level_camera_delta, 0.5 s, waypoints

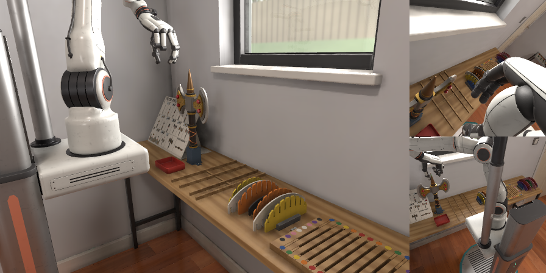R -175 47 1326, 0 100 0, 83 0 -56, 55, tips 21 29 177, 33 105 178, 9 105 178, -14 57 93, -31 55 85. Base. Camera 555, -1 29 96, 100 4 0

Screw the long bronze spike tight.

done
